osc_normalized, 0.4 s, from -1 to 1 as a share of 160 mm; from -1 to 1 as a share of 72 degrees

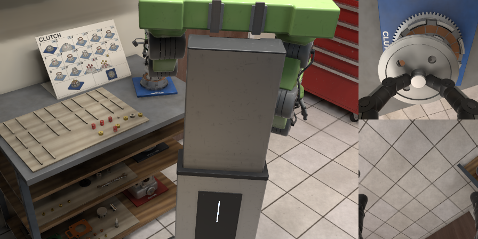R 350 -297 85, 0 0 -100, 0 100 0, 126, tips 18 -74 147, 18 74 147, -18 74 147, -18 -74 147. L 650 313 128, -1 0 -100, 95 30 -1, 126, tips 18 98 131, 18 -104 128, -18 -15 145, -18 16 144. Base. Camera -1082 102 976, 83 3 -55, 6 -100 3

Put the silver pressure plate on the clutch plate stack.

[0.000, 0.000, 0.000, 0.000, 0.000, 0.000, -1.00, 0.000, 0.000, 0.000, 0.000, 0.000, 0.000, 0.000, 0.000, 0.000, 0.000, 0.000, 0.000, 0.130, -0.070, -0.019, 0.000, -0.002, -0.010, -1.00, 0.000, 0.000, 0.000, 0.000, 0.000, 0.000, 0.000, 0.000, 0.000, 0.000, 0.000, 0.000, 0.000, 0.000, 0.000]
